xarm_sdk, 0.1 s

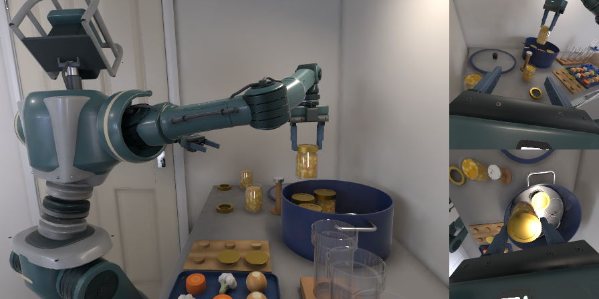R 399 -544 262, 0 1 -100, 53 -85 0, 65. L 513 -114 219, -3 -97 -24, -100 2 1, 90. Base. Camera -399 -732 392, 85 51 -17, 51 -86 -4
right.set_servo_cartesian([398.8, -543.8, 261.6, -179.7, -0.1, 32.1])
right.set_gripper_position(502)
left.set_servo_cartesian([513.2, -114.3, 218.6, 177.2, -76.3, -88.7])
left.set_gripper_position(693)
base.move(0.0, 0.0, 0.0)

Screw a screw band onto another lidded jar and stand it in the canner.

right.set_servo_cartesian([383.6, -591.8, 263.6, -179.7, -0.1, 36.6])
right.set_gripper_position(429)
left.set_servo_cartesian([512.9, -114.0, 218.8, 177.4, -76.3, -89.0])
base.move(-0.1, 0.0, 0.0)
